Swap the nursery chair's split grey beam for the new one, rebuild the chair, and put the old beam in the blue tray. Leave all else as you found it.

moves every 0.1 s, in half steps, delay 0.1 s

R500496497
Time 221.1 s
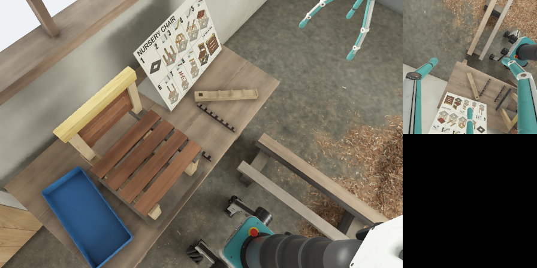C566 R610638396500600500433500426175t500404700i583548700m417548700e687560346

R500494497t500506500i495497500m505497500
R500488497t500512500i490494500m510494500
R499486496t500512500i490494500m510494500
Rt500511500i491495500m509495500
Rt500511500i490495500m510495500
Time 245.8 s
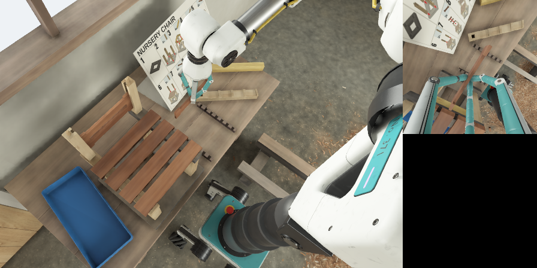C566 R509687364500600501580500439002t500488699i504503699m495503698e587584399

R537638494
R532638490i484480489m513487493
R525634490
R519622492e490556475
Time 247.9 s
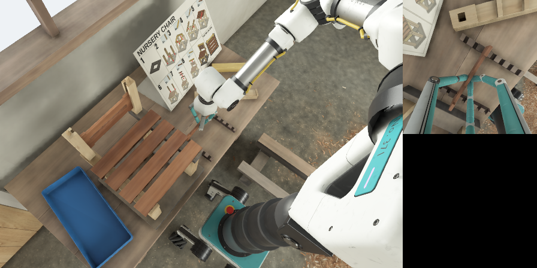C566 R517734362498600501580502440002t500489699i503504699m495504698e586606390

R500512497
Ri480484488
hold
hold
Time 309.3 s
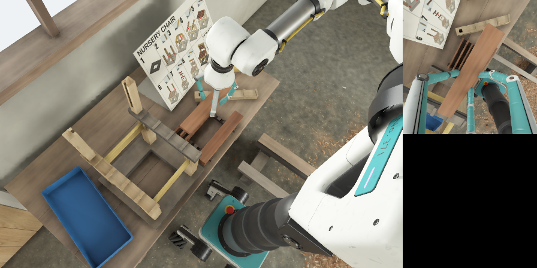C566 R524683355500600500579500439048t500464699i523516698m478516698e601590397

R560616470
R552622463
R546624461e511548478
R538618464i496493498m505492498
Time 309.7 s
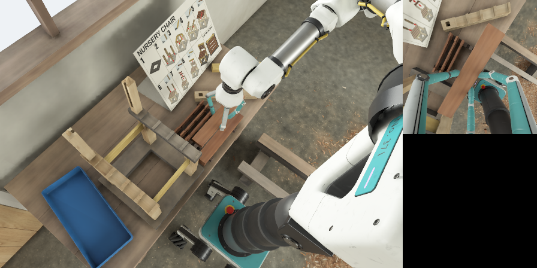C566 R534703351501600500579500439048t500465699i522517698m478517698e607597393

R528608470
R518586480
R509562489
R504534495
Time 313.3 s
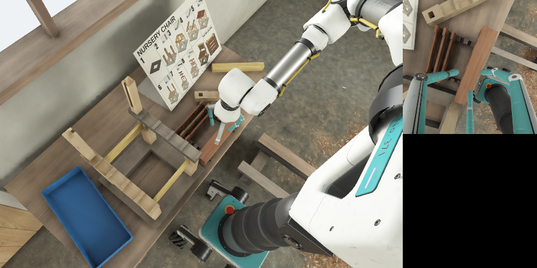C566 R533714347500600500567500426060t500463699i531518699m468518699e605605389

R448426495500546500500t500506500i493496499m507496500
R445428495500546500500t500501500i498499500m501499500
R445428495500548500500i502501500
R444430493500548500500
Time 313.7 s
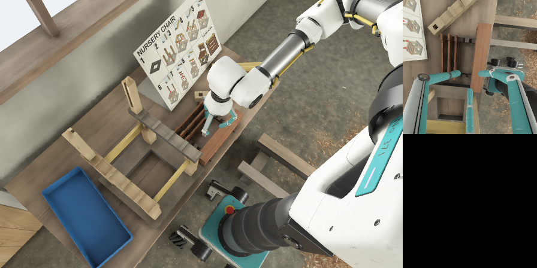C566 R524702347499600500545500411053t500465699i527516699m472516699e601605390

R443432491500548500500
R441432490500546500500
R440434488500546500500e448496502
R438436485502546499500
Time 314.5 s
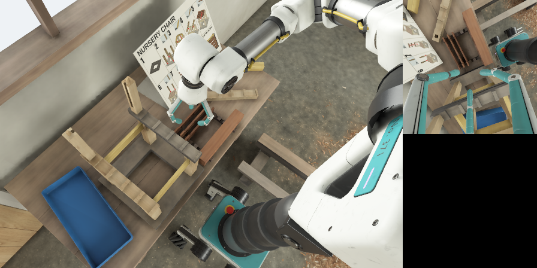C566 R503682343500600500491500400059t500464699i531518699m469517699e583606390

R427460468500546500500
R423468466500546500500
R421480467500548500500
R417490473500548500500
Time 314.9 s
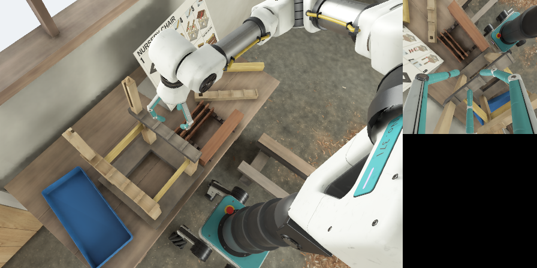C566 R491675338500600500465500406059t500464699i531518699m469517699e570608386

R424504482500544500500
R432518494501538502500
R451532500501528502500
R471538501
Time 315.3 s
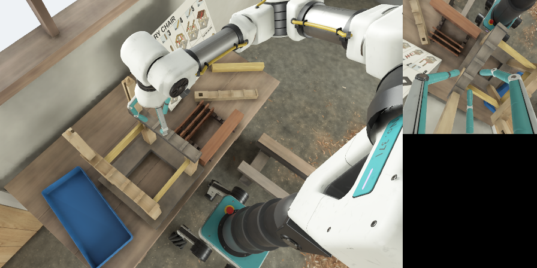C566 R478677336500600500443500418059t500464699i531518699m469517699e559611381

R487534499
hold
hold
hold
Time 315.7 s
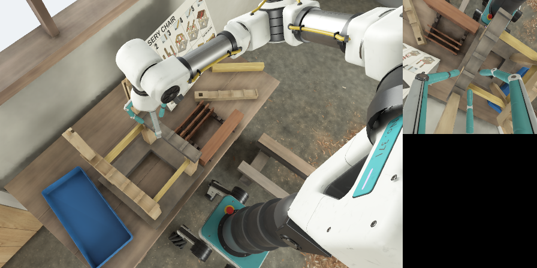C566 R476682336500600500439500420059t500464699i531518699m469517699e557613378

hold
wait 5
R502514499
R502528499
R502540499499502498500
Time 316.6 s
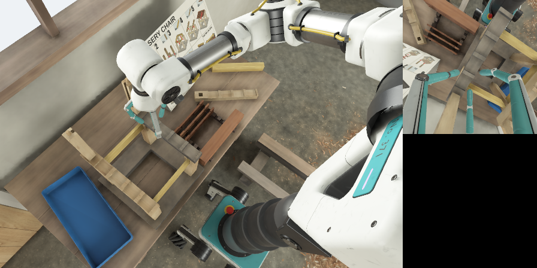C566 R476683337500600500440500420059t500464699i531518699m469517699e558614378

R502538499
R499528498
R500514497
hold
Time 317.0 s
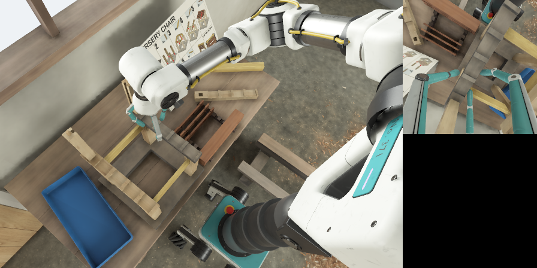C566 R476689337500600500439500421059t500464699i531518699m469518699e558616377

Rt500502500i498499500m502499500
Rt500508500i493496500m506496500
Rt500512500i490494500m509495500
Rt500512500i490494500m509494500
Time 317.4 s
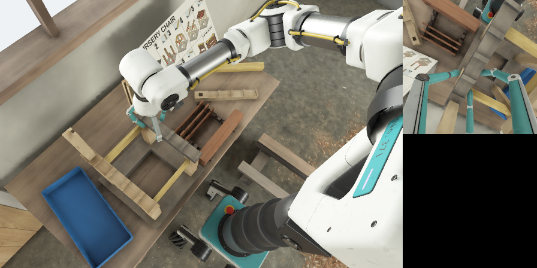C566 R476690337500600500439500421054t500467699i529517699m471517699e558616376

Rt500502500i499498500m501499500
Rt500505498i496494498m504494498
Rt500510496i491491496m509491496
Rt500511496i490491496m510491496
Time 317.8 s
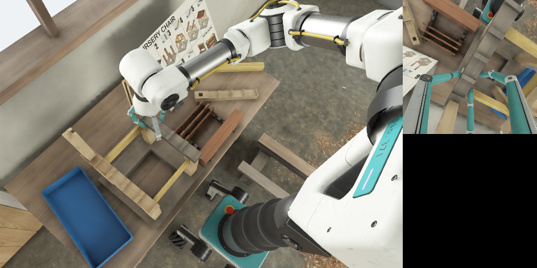C566 R476690337500600500439500421045t500470700i524515700m476516699e558616377

Rt500514497i490490497m510491498
Rt500513498i493490498m507491499
Ri495490498m505490499
Rt500513497m503490498
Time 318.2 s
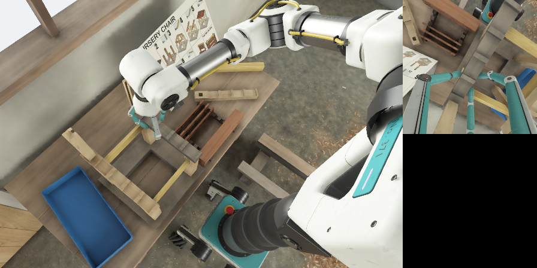C566 R476690337500600500439500421039t500470699i519514698m481514699e558616376

Ri496489498
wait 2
R499484496t500518495i493486496m506487496
R499470496t500519495m507486496
R504462502t500518495i493486496
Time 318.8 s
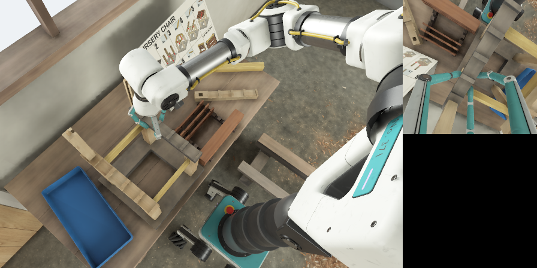C566 R476689336500600500439500421039t500469699i519513698m481513698e558616377

R516464516m506486497
R535476539500494500500
R556490563502486499500i486490495m513491495
R575502582502480499500
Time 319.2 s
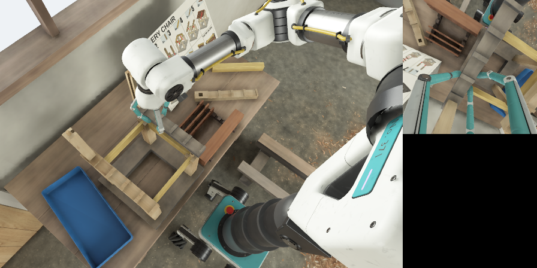C566 R481684342500600500441500419038t500469699i519513698m481513698e563613381

R584512592500476500500e602464551
R589518599500476500500i494488497m507488497e609460548
R590522600500476500500e609458541
R590524600502474499500i495487497m504488498
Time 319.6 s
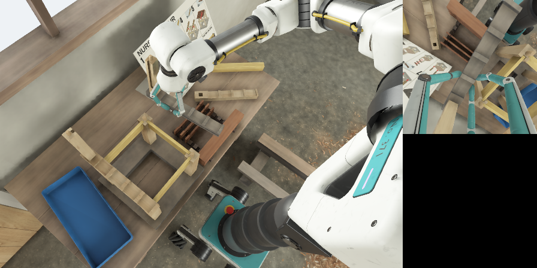C566 R495687358500600500453500412033t500470699i514513697m486513697e581607389

R589526599502474499500
R589530599502474499500t500518496i492490496m508490496
R589534599502476499500
R588540597500476500500
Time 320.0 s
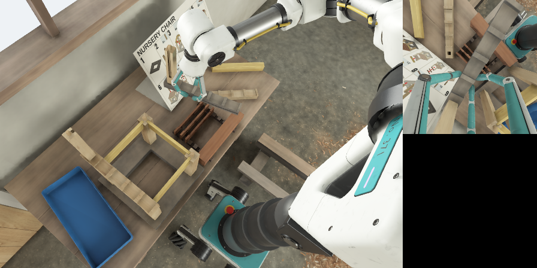C566 R508692373500600500465501406033t500470699i514514697m486514697e593602392

R588546594500474500500
R583558591500474500500
R579570584502474499500
R572580579503474500500
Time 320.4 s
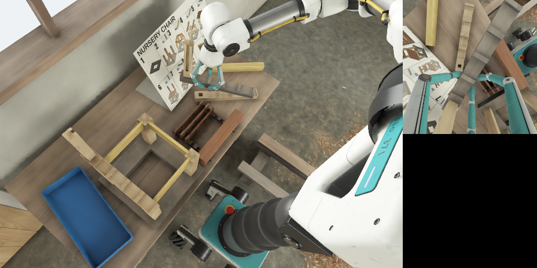C566 R523702391501600500481500402032t500470699i513514697m487514697e609597393

R571586577503476500500
R571584577503476500500
R573580580503474500500
R574576585503474500500
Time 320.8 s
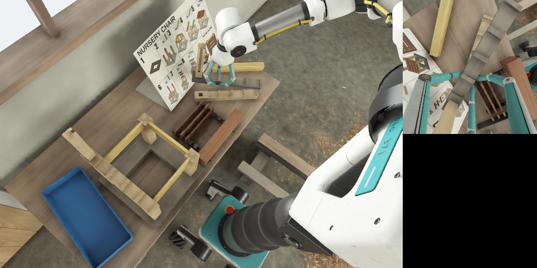C566 R535717404500600501495501400032t500470699i513514697m487514697e613597391

R575576582502476499500
R567574575502478499500e495512496
R554572560502482499500
R535560539
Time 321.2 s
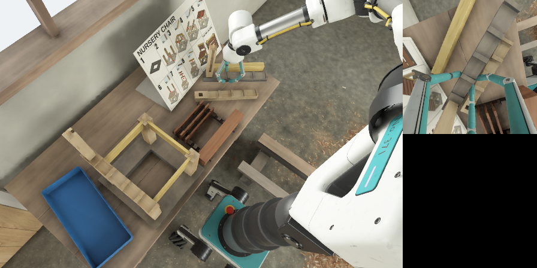C566 R545729416501600501507501400032t500470699i513514697m487514697e614599391

R518548519
R508528504
R504512499501500502500
hold
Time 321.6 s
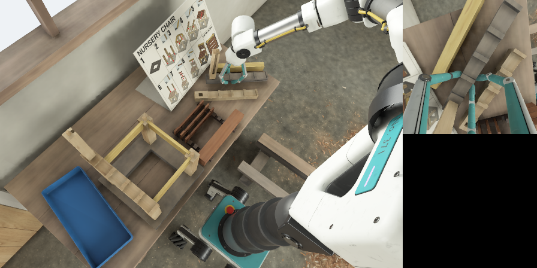C566 R549737420501600501510501401032t500470699i513514697m487514697e611603390

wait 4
R499494498
hold
hold
R499504496503500500500
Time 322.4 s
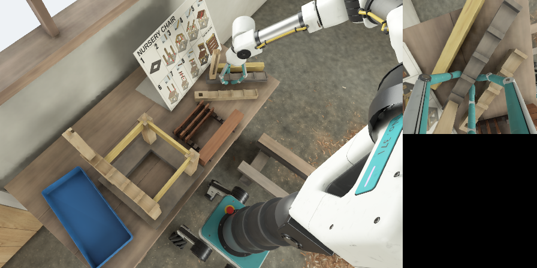C566 R549737420500600501510501401032t500470699i513514697m487514697e611603390

R499514496t500513497i494492498m505492498
R501518494t500504499i498497499m502497499
R500516497503500500500t500499500i501500500m499500500
Rt500499500i501500500m499500500
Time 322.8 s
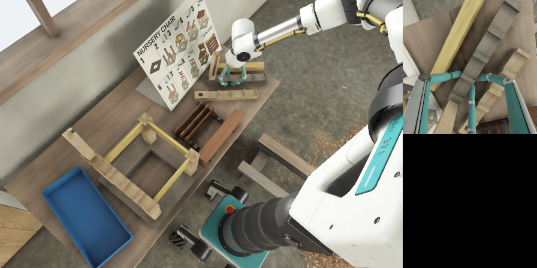C566 R549740420500600502510502401034t500469699i513514697m487514697e610605389

Rt500499500i502501500m498501500
Rt500498500i503501500m497501500
R500500497t500496500i508503501m493503501
Rt500496500i511502501m489502501
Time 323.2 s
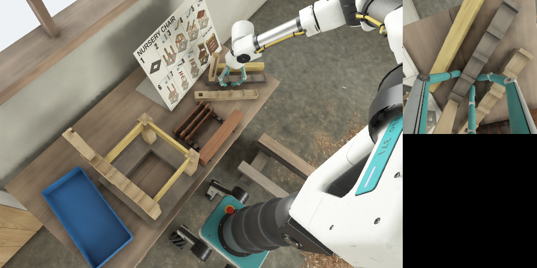C566 R549741420500600503510503401039t500467699i516516697m484516697e610605389

R500498497t500499500i510501502m490501502
Rt500502500i507500501m493500501
Rt500500501i506501501m494501501
Rm495501501
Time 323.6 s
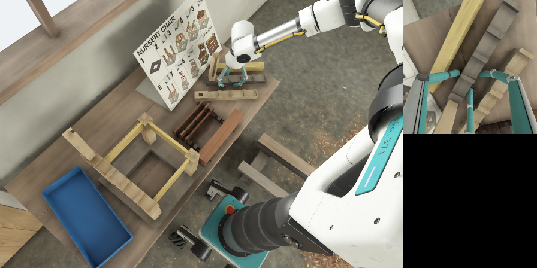C566 R549741420500600503510503401053t500465699i527517699m473517699e610605389

R500494497
R499476496
R499456491i501500500
R496436473499500498500
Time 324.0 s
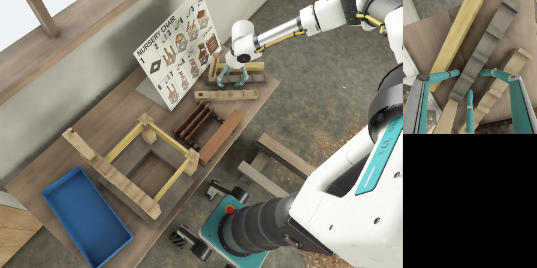C566 R549739420500600503510503401059t500464700i531518699m469518700e610605389

R490428451
R485438427497500500500
R482456412496500501500
R486486414
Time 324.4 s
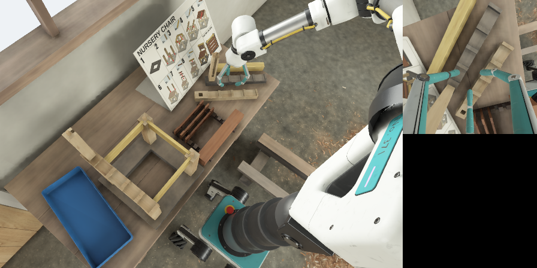C566 R547729410500600502510502401059t500464700i531518699m469518700e616598390

R488510428497500500500
R494528450
R495534472
R498524487
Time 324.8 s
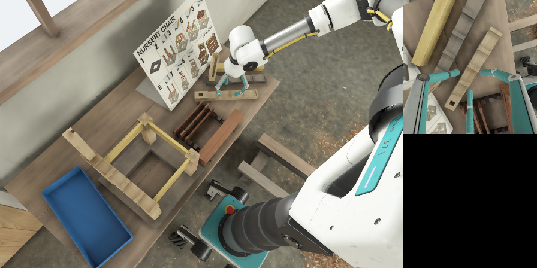C566 R545731401500600501510501401059t500464700i531518699m469518700e616600389

R499512496
hold
hold
hold
R500512497
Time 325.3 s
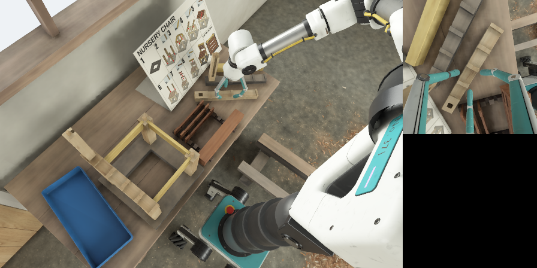C566 R545734400500600501510500401059t500464700i531518699m469518700e615603389

R500528497498500501500
R500538497
R499538498
R500526497
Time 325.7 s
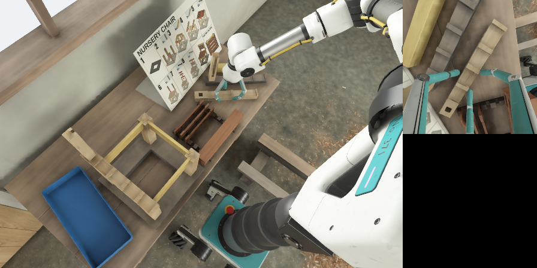C566 R545738400500600500510500401059t500464700i531518699m469518700e614605388

hold
hold
Rt500504499i498499500m502498500
Rt500509499i493496500m507496500
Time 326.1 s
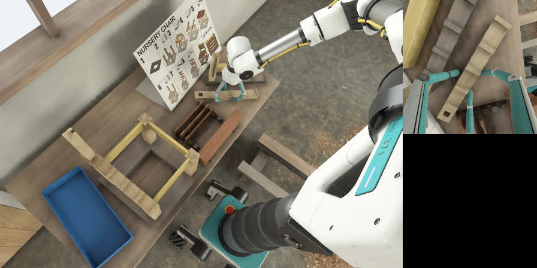C566 R545741400500600500510500401058t500465700i531518699m469518700e612607387

Rt500513500i490494500m511494500
Rt500510500i490494500m510494500
Rt500503499i499498499m502498499
Rt500507497i496495498m504494497
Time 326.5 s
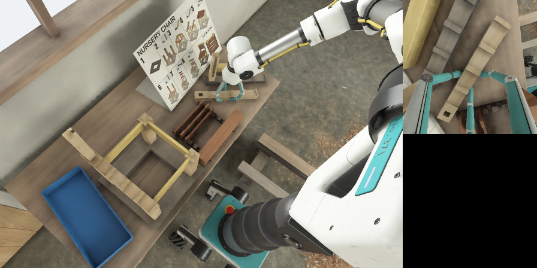C566 R545741400500600500510500401044t500470701i523515700m477515700e612607387

Rt500512496i492491496m509491496
Rm508491497
hold
Rt500510497i495491498m505491498
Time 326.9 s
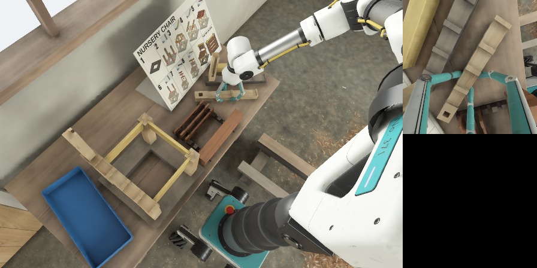C566 R545741400500600500510500401041t500470699i521514698m479514699e612607387

Rm504490498
hold
hold
R498474497t500516496i495490497m506490497
R495448493t500518496i493488497m508488496
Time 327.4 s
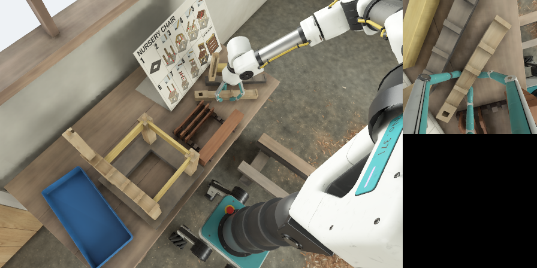C566 R545741400500600500510500401041t500469699i521513698m479513699e612607387

R483420483500508500500e519460516
R469402466500516500500t500516496e514458517
R450398447500524500500i493488497m507487497
R439404430500526500500
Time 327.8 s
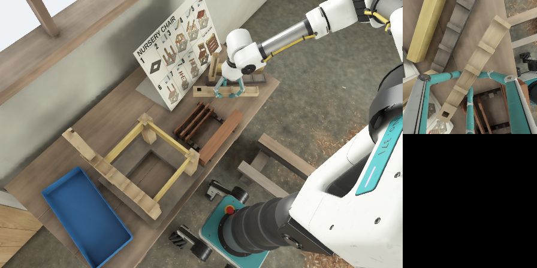C566 R542729397500600500505500400040t500469699i521513698m479513698e615602389

R429414420500528500500i494488497m506487497
R425422414500528500500
R420426410500528500500i495487497
R418428408500528500500
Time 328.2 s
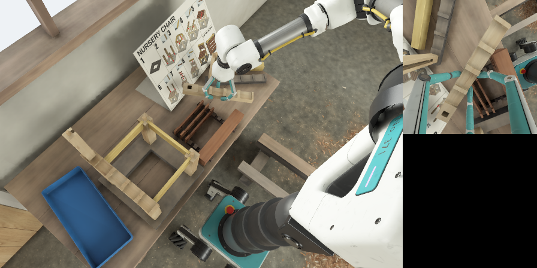C566 R528713382499600500487500401040t500469699i521512698m479512698e611601390

R419432405499528498500
R419432405500528500500i496488497m504488497
R419432405500528500500
R419432405500528500500e422524494
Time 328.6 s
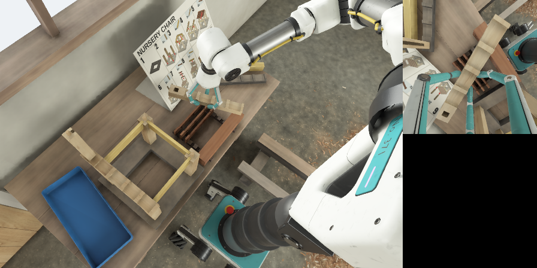C566 R515703367500600500471500404040t500468699i521512698m479512698e601607389

R419432405500528500500
R419432405500526500500
R419432405500526500500
R419434405500528500500
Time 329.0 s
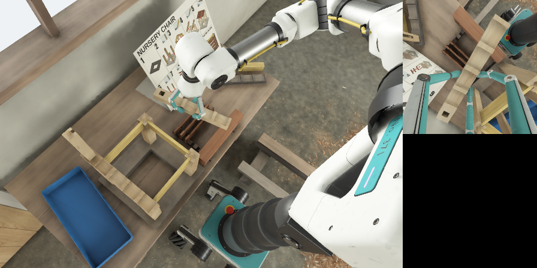C566 R503693354499600500458500409040t500468699i521512698m479512698e589610388

R419436405500528500500
R420440407500526500500
R429450416500522500500
R439464428500516500500
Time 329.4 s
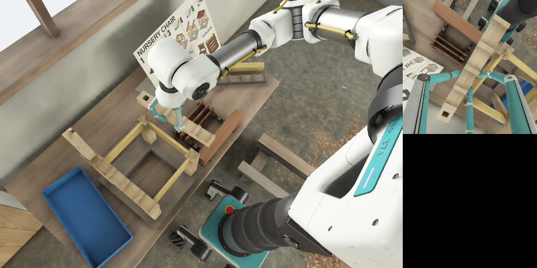C566 R489683339500600500444500417040t500468699i521512698m479512698e572614382

R460486450500510500500
R478506472
R494512487
hold
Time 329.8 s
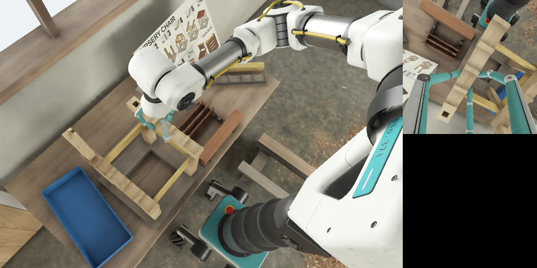C566 R482682331500600500439500420040t500468699i521512698m479512698e561617377

R500502497
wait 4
R500498497
hold
hold
R500500497502500499500
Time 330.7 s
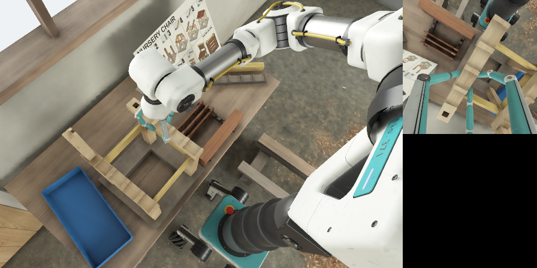C566 R483683331500600500440500420040t500468699i521512698m479512698e561617377

R499506496503502498500
R497508495504502495500
R497510495
R497510495
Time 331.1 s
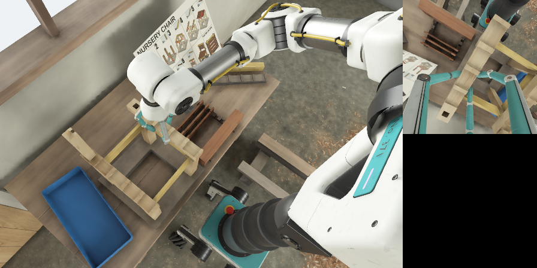C566 R482684331501600501439502421040t500468699i521512698m479512698e560618376

R499512496502500499500
R499512496
R500510497
R500510497
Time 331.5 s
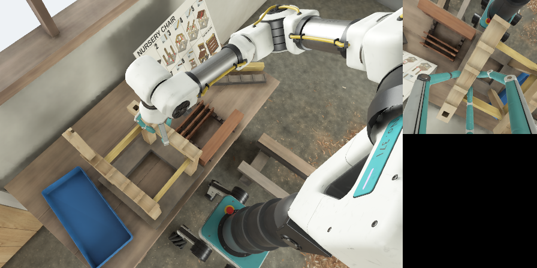C566 R482686331502600502439503421040t500468699i521512698m479512698e559619375

R500510497
R500510497
R500510497
R500510497
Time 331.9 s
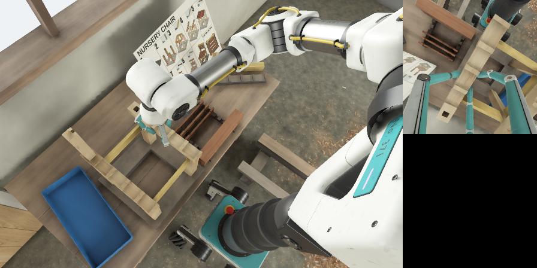C566 R482688331502600502439503421040t500468699i521512698m479512698e560619375

R500510497
R500508497
hold
hold
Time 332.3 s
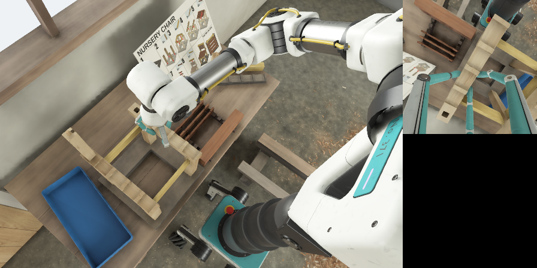C566 R482690331502600502439503421040t500468699i521512698m479512698e560620374

R503500500t500516496i496492498m504492498
R505502504t500507499i499496500m501496500
Rt500499500i501500500m499500500
Rt500498500i501500500m499500500
Rt500498500i502500500m498500500
